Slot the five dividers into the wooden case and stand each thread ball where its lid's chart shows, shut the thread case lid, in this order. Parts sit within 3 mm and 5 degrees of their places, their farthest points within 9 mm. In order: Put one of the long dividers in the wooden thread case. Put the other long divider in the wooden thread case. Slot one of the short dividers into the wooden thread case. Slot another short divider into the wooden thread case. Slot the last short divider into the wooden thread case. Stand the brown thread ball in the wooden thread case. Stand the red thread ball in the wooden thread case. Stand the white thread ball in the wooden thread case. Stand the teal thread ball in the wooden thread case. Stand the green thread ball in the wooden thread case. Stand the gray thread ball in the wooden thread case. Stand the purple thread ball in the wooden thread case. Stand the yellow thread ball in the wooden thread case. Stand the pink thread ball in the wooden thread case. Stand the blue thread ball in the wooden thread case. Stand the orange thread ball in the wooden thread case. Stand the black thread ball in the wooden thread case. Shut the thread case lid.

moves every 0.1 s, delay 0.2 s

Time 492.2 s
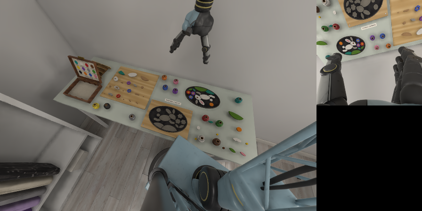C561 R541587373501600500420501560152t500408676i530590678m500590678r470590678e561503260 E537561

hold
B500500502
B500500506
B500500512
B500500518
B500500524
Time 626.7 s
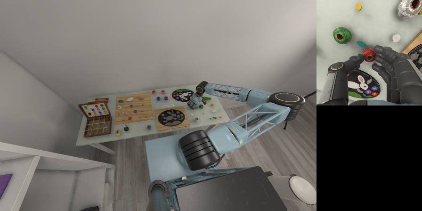C557 R593735400500600500422500438029t500474676i530521678m500527679r470519677e657613320 E488557

R474474496e495486507
R461474494e493486512
R453476492e488486520
R448480491e486490525
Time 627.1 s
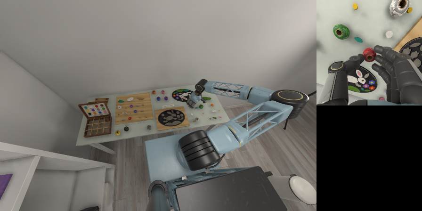C557 R587728399500600500422500438029t500474676i530521678m500527679r470519677e656609321 E488557

R446484490e484494529
R445488489e481496532
R444491489e479499534
R444493489e476501536
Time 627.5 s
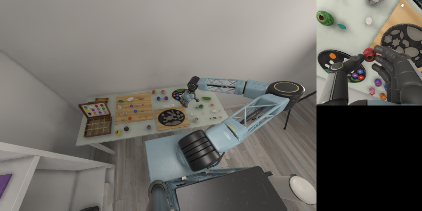C557 R567719396501600500422501438029t500474676i530521678m500527679r470519677e651604330 E488557

R444494489e474503537
R444496489e470504539
R444497489e468506539
R444497489e465506539
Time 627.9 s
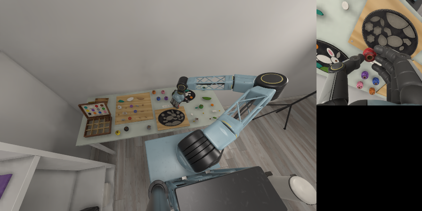C557 R541715391501600500422501438029t500474676i530521678m500527679r470519677e638604350 E488557

R444498488e461507539
R444499488e459508538
R443500489e456509537
R444500489e454509535
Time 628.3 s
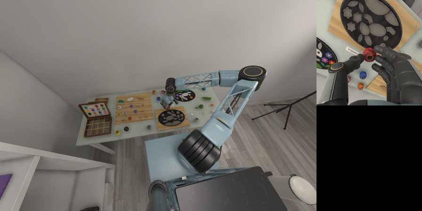C557 R521714387501600500422501438029t500474676i530521678m500527679r470519677e626606362 E488557

R444500489e452509533
R444500489e449509531
R444501489e448509528
R444500489e446509525
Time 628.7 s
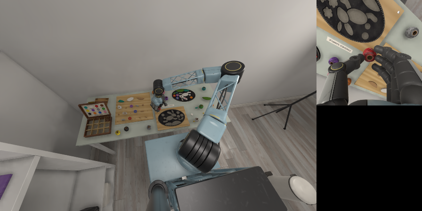C557 R495714382500600500422501438029t500474676i530521678m500527679r470519677e601610380 E488557

R444501489e445509523
R443500490e444508520
R444501490e444508517
R444502489e445510514
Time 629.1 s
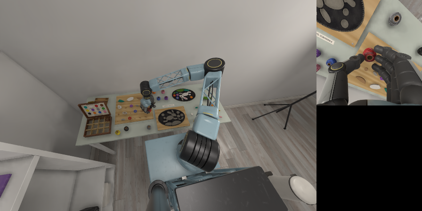C557 R471715378501600500422500438029t500474676i530521678m500527679r470519677e578613390 E488557

R444501490e444509511
R444502490e444509508
R443501490e443507505
R443500491e443505502
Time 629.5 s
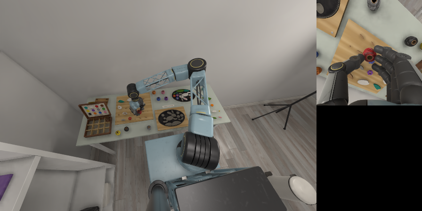C557 R451716374500600500422500438029t500474676i530521678m500527679r470519677e560617394 E488557

R444501491e446508500
R444501491e446507497
R444502491500500501500e445506494
R444503491e447508492
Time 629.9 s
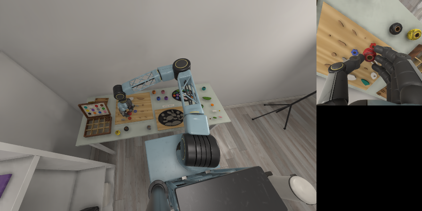C557 R428716370501600500422501438029t500474676i530521678m500527679r470519677e537619396 E488557

R443501492e448509490
R444502492e447509487
R444504491e448510485
R444505492e449509482
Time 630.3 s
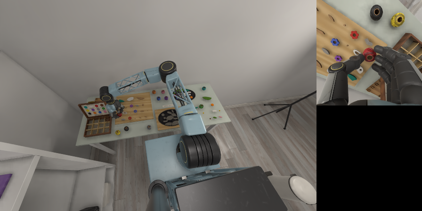C557 R401718366501600499422500438029t500474676i530521678m500527679r470519677e508624391 E488557

R444504493e448507479
R445506493e450508477
R447509493e452510475
R456512494e460512477
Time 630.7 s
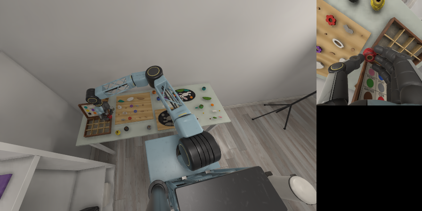C557 R381719364501600499422500438029t500474676i530521678m500527679r470519677e492626385 E488557

R466512496e470512481
R482514498
R492513500
R499508501
